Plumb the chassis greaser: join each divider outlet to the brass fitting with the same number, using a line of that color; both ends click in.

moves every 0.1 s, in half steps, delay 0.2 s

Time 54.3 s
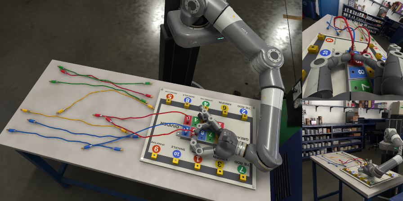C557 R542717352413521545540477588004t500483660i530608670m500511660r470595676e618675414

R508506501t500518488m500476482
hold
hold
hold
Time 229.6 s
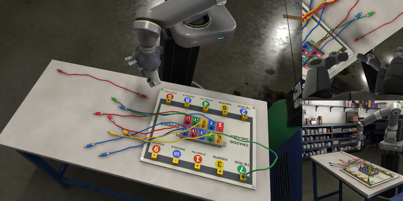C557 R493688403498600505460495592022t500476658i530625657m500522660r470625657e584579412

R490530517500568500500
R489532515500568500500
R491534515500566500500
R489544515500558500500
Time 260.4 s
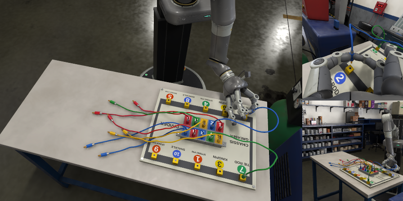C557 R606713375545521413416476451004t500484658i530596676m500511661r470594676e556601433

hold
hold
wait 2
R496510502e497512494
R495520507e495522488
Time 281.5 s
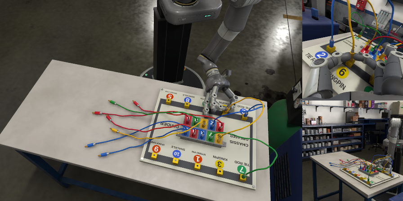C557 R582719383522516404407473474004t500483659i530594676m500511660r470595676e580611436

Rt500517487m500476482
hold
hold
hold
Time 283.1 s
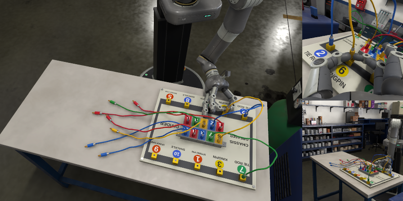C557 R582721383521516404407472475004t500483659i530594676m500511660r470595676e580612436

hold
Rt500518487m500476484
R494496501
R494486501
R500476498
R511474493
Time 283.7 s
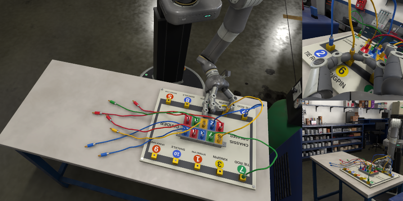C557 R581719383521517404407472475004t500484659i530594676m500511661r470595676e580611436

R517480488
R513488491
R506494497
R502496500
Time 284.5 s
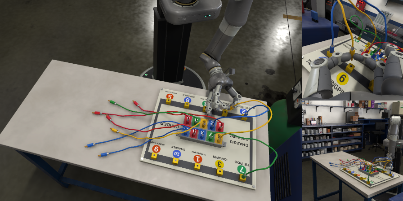C557 R584715381521517404407472475004t500484658i530594676m500511661r470595676e578605438

hold
hold
hold
hold
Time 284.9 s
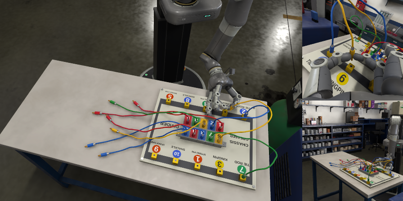C557 R584715381521517404407472475004t500484658i530594676m500511661r470595676e578605438

hold
hold
hold
hold
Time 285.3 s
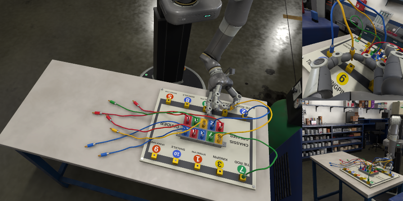C557 R584715381521517404407472475004t500484658i530594676m500511661r470595676e578605438

hold
hold
R491490511
R480478524
R464464542
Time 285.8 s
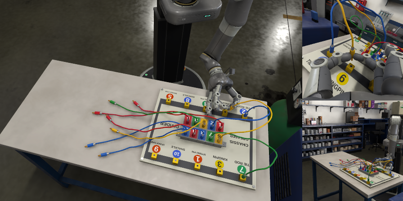C557 R584714382521517404407472475004t500484658i530594676m500511661r470595676e578605438

R449454552
R435450535e479464512
R425454510498498500500e462466504
R404462488500494500500
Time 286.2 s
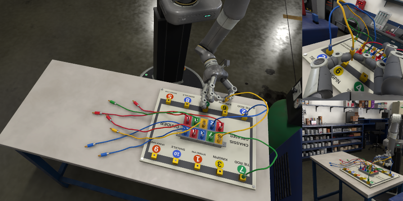C557 R573705391521517404407472475004t500484658i530594676m500511661r470595676e576597441

R387468482500490500500
R379472495500486500500
R379478513504486502500
R386488524517488504500
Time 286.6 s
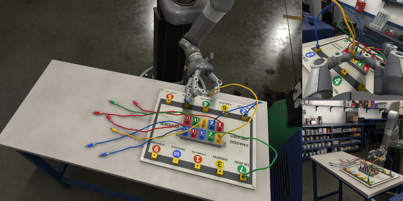C557 R550697389528517406410472468004t500484658i530594676m500511661r470595676e563593439

R392498529529490509500
R411508535542496516500
R432516539550500521500
R448518546555502526500e565448560
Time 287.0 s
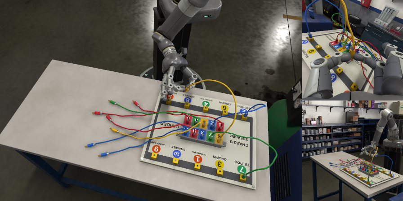C557 R528696394533534412413474457004t500484658i530594676m500511661r470595676e552585442

R456522559557502530500e581456562
R461526568560502532500e586470557
R461530568562502536500e595496544
R460538558560500538500e601528522
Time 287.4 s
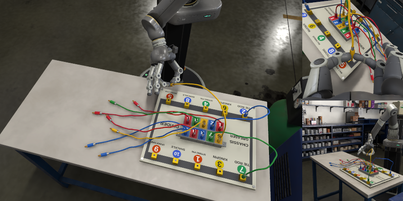C557 R515703409521576438419478446004t500484658i530594676m500511661r470595676e566576454

R458550539558498540500e600566492
R458560522552496539500e587592469
R461564516539496530500
R469564515526498521500
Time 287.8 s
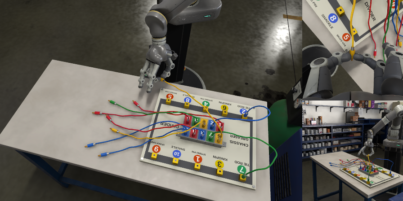C557 R504713420496597476425482437004t500484658i530594676m500511661r470595676e584587453

R479554512513498511500
R492544505504498504500
R498536502
R500530502
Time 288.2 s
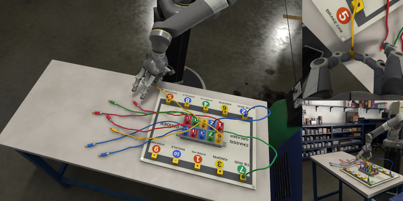C557 R499725422488599488427483433004t500484658i530594676m500511661r470595676e587600445

R502522500
R502516500t500511493m500483490
Rt500503498m500495498
R500502500t500499500m500501500
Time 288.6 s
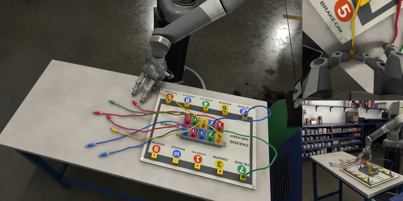C557 R499730423487599488428483433004t500484658i530594676m500511661r470595676e587604443

Rt500497500m500502500
Rt500496500m500503500
Rt500494500i500504498m500506500r500504498
Rt500491500i500516492m500511499r500516491
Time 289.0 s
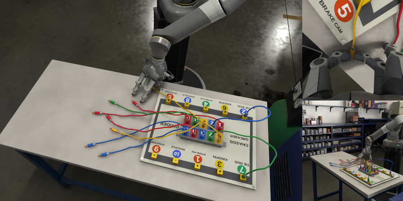C557 R499731423487598488428483433008t500482658i530594676m500514661r470595676e587604443

Rt500495500i500517491m500508499r500517491
Rt500498500i500516490m500504499r500516490
Ri500514490r500515489
Ri500513490r500512490
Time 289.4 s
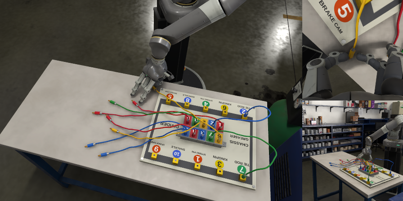C557 R499731423487598488428483433023t500476658i530611668m500522661r470612667e587604443

Rm500499500r500509493
R500498500i500505496r500505496
R500488498504500496500
R500478498505500493500i500501499
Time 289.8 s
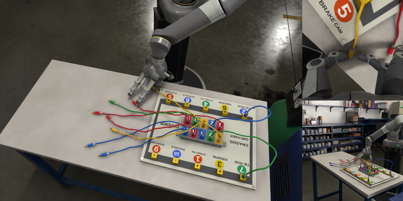C557 R499731423487598488428483433022t500476658i530623659m500522660r470624658e587604443

R498468498507500491500
R498464500511500489500i500502498
R498470500509500491500r500502498e484488500
R498482500506500495500e496496500
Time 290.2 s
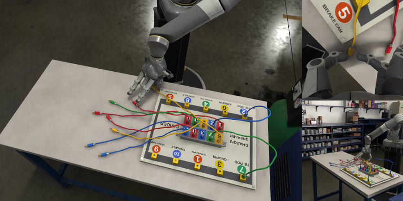C557 R499725422493599493427490433022t500476658i530623659m500521660r470623658e582598444

R500492500e496496500
hold
hold
hold
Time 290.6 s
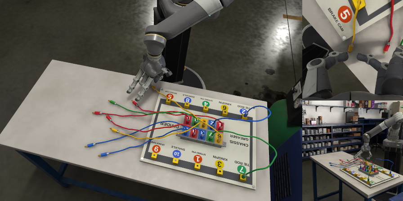C557 R499722423496600496427494432022t500476658i530623659m500521660r470623659e582597444

hold
R504502498491510495500
R509506493483518490500
R511514493479522488500
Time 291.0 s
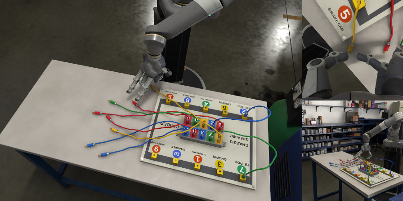C557 R500722422498600492423494436022t500476658i530623659m500521660r470623659e581597444

R513524493477524488500
R508528495483516494500
R502530500494506497500
R502522500
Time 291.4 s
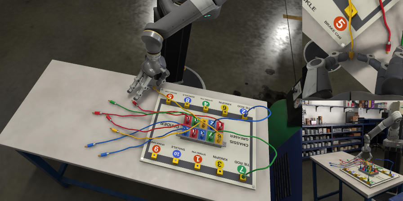C557 R502727420502598479415491448022t500476658i530623659m500521660r470623659e576596442

R500512500
hold
R500502500t500504500i500502498m500495500r500502498
Rt500505500
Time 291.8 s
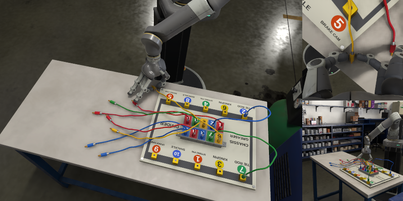C557 R502730420503598479415492449022t500476658i530623659m500521660r470623659e575598440

Rt500505500m500495500
Rt500504500m500495500
Rt500503500m500495500
Rt500503500m500495500
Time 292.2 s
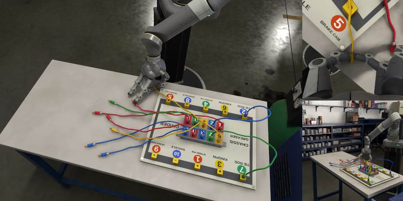C557 R502730420503598479415492449012t500481658i530622659m500516660r470622660e575598440

Rt500504500m500495500
Rt500500499m500498499
Rt500502498i500501499m500495497r500501499
Ri500498501r500498501
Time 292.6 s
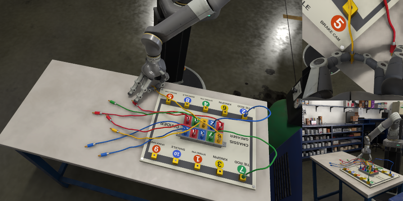C557 R502730420503598479415492449006t500483659i530622659m500512661r470622660e575598440

Rt500504498i500497502m500494497r500497502
R500494500i500497502r500497502
R500486500t500504498i500499501m500493496r500499501
R500478502t500505498i500499500m500492496r500499500
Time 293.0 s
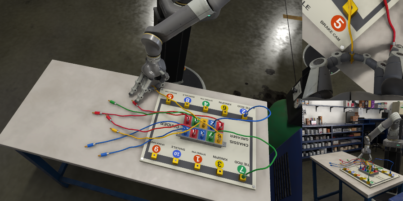C557 R502729420503598479415492449005t500483658i530614666m500512660r470614666e575598440

R500472502i500499500r500499500
R500472500t500506497i500498501m500491495r500498501e510484515
R500478500i500492505m500490495r500492505
R500488500
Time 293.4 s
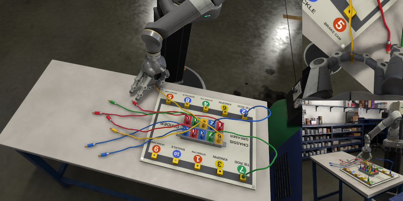C557 R502724420503598479415491449005t500483658i530612667m500512660r470612667e576594443

Rt500506497i500492505m500489494r500492505
Ri500493504r500493504
hold
Ri500495502r500495502
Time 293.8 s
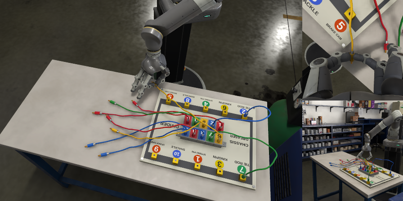C557 R502722420503598479415492449005t500483658i530603672m500511661r470603672e576593444

Re481476506
Ri500496502r500496502e459454514
Ri500496502r500496502e452450519
Re450452519
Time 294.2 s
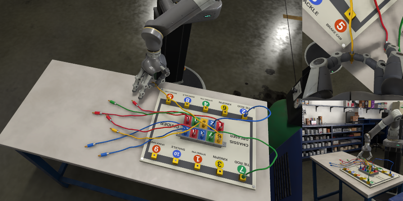C557 R502723420503598479415491449005t500483658i530598675m500511661r470598675e572588446

Re450456519
Re450460519
Re450464521
Re450466521
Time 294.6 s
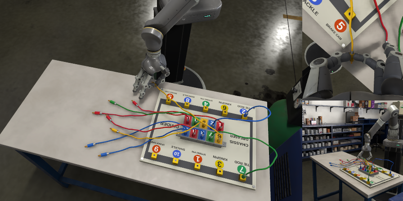C557 R502723420503598479415491449005t500483658i530595676m500511661r470595676e561578450

Re452470521
Re452472519
Re454476519
Re465484516
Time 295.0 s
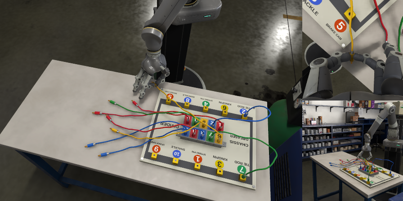C557 R502723420503598479415491449005t500483658i530595676m500511661r470595676e550572454

R500498500
hold
hold
hold
